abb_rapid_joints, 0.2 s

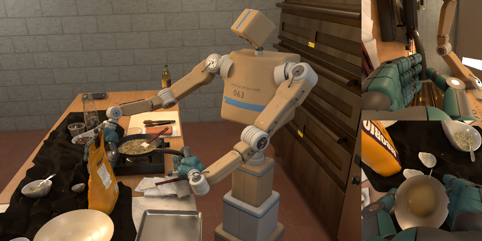R joints 23 47 59 61 -61 58, 636 -570 107, 53 12 -84, 22 -98 -1, 114, tips 0 -74 180, 43 65 183, 14 65 183, -14 65 183, -43 65 183. L joints 42 -11 29 -99 103 -113, 402 -185 166, -55 -83 0, -1 1 100, 9, tips 0 23 180, 43 -11 183, 14 -11 183, -14 -11 183, -43 -11 183. Torso joints 738. Camera 1466 777 953, -68 -62 -38, -67 75 -3
T_ROB_R: MoveAbsJ [23.2,47.1,58.8,61.2,-61.3,57.6], vmax, fine, tool0;
T_ROB_R: g_MoveTo 113.7;
T_ROB_R: Set_thumb [0.0,-74.1,180.2];
T_ROB_R: Set_index [42.7,65.4,183.4];
T_ROB_R: Set_middle [14.2,65.5,183.4];
T_ROB_R: Set_ring [-14.2,65.4,183.4];
T_ROB_R: Set_little [-42.7,65.3,183.4];
T_ROB_L: MoveAbsJ [42.1,-10.9,29.0,-99.2,102.6,-112.7], vmax, fine, tool0;
T_ROB_L: g_MoveTo 8.5;
T_ROB_L: Set_thumb [0.0,23.2,179.6];
T_ROB_L: Set_index [42.7,-11.1,183.2];
T_ROB_L: Set_middle [14.2,-11.1,183.2];
T_ROB_L: Set_ring [-14.2,-11.1,183.3];
T_ROB_L: Set_little [-42.7,-11.0,183.2];
Set_torso [737.6];

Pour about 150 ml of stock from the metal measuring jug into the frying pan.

T_ROB_R: MoveAbsJ [23.4,47.8,59.9,61.5,-62.5,58.6], vmax, fine, tool0;
T_ROB_R: g_MoveTo 98.7;
T_ROB_R: Set_thumb [0.0,-51.4,181.9];
T_ROB_R: Set_index [42.7,55.7,183.9];
T_ROB_R: Set_middle [14.2,55.2,184.2];
T_ROB_R: Set_ring [-14.2,55.2,184.3];
T_ROB_R: Set_little [-42.7,55.7,183.9];
T_ROB_L: MoveAbsJ [42.0,-10.9,29.2,-99.2,102.8,-112.6], vmax, fine, tool0;
T_ROB_L: g_MoveTo 0.0;
T_ROB_L: Set_thumb [0.0,14.1,176.6];
T_ROB_L: Set_index [42.7,-5.2,180.7];
T_ROB_L: Set_middle [14.2,-3.3,179.4];
T_ROB_L: Set_ring [-14.2,-2.4,179.5];
T_ROB_L: Set_little [-42.7,-5.2,180.7];
